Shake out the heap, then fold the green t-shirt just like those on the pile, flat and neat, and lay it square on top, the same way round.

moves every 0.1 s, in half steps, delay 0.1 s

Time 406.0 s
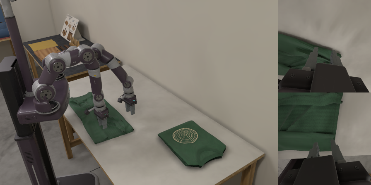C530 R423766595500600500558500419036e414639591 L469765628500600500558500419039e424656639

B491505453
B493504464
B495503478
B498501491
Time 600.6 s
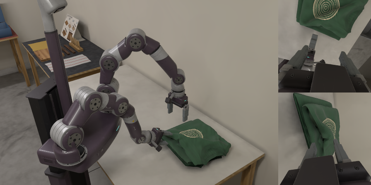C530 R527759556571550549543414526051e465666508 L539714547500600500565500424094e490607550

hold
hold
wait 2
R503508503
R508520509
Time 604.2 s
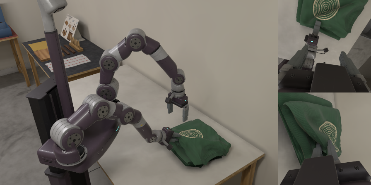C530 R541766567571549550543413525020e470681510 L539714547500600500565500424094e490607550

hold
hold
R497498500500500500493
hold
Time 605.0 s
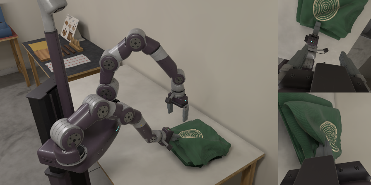C530 R541766566571550550543413525004e470681510 L539714547500600500565500424094e490607550

hold
hold
hold
R492500497
R485500492
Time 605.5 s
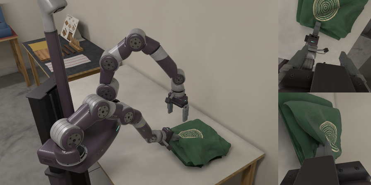C530 R540767566571550550543413526004e470681510 L539714547500600500565500424094e490607550

R485502489
R486500491
R486502491
R485502492
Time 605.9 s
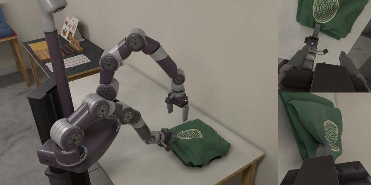C530 R538767564571550550543413525004e469680510 L539714547500600500565500424094e490607550

R485502492
R484502490
R485502489
R486502491
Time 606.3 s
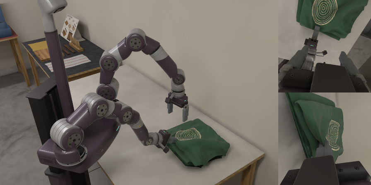C530 R535768563571550550543413526004e468679510 L539714547500600500565500424094e490607550

R486502491
R485502492
R490500495
hold
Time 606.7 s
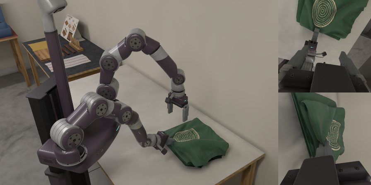C530 R533769561571550550543413525004e467679510 L539714547500600500565500424094e490607550

hold
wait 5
R497496500502500499510
R499496498502500499514
R499494498
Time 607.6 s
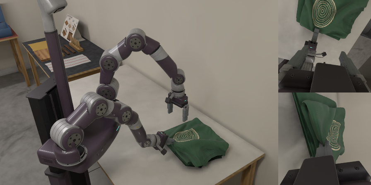C530 R533769561571549550543413525017e467679510 L539714547500600500565500424094e490607550

R500494500
hold
hold
hold
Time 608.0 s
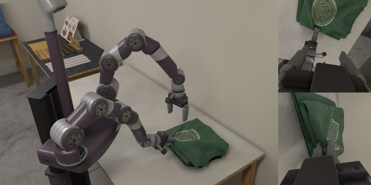C530 R533768561571549550543413525018e468679510 L539714547500600500565500424094e490607550

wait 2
R485492492 L504504520500502497496
R474488485498500501500 L511512540500504494493
R473486484 L514516549500504494500
R473484484500500500505 L512516550502504493496
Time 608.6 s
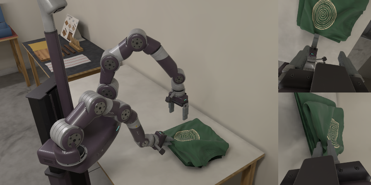C530 R529767559571550550543414526018e466675509 L541716555502600500563498423087e492609553

R474482483499498498500 L514518549501504492500
R476482481499496498507 L512518548501504492496
R480482475500494497500 L512518548502504493500
R484480469502494496507 L512520548502506493496
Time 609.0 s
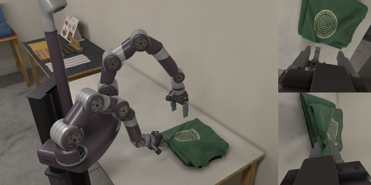C530 R524763554570550551542413527030e465670507 L544721566508600500561495421079e494612559

R488478465502494496500 L511522546501506492500
R491478460500492497507 L510524547501504492496
R492480457500492497500 L510524547501504492500
R493482456500492497505 L508524546501504492496
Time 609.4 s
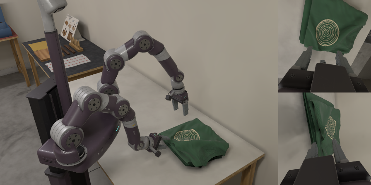C530 R522759546568548555538412529044e467665501 L547726576513599499557492418071e497616565

R494484457503490497500 L508524546502504490500
R496484459503490497506 L508528543503504492497
R494486457503490497500 L508528543503504492500
R493488456503488497505 L507530544502504490497
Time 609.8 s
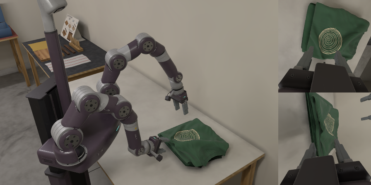C530 R521756537564546561535411530055e470662493 L550733586519598499554489417064e500621572

R495488454503488497500 L507530542502504490500
R497488454503490500505 L506532540502504490497
R499490453503490500500 L504534539501504492500
R498492452503488497505 L504534539501504492496
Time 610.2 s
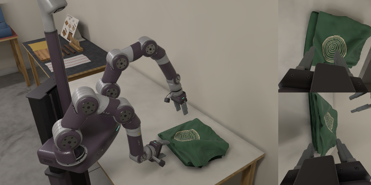C530 R520753527559545567532411531065e473660483 L552740596525597499550486415058e501628578

R500492452503488497500 L504536539502506490500
R502494453502490499500 L503534534502504490500
R501494470 L501518520500502494500
R498496489
